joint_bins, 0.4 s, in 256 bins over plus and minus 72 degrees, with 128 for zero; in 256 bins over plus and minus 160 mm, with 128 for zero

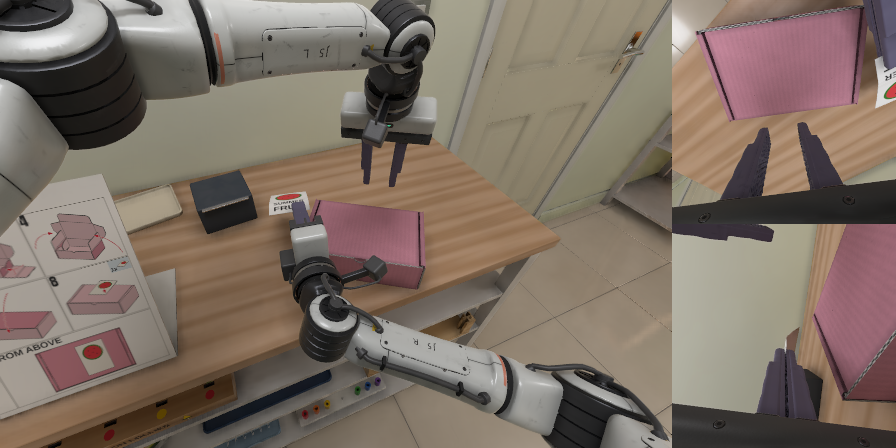R joints 41 7 -76 99 -33 -65 -17, 557 118 125, 93 33 -14, -13 -6 -99, 0. L joints 106 -1 -106 58 -83 75 -126, 613 -27 171, 31 -2 -95, 7 100 0, 36. Torso joints 389. Base. Head 6 45. Camera 151 8 500, 71 7 -70, 10 -99 0

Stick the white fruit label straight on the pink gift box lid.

116 142 129 145 110 110 133 0 128 128 128 128 128 128 128 71 128 128 128 128 128 128
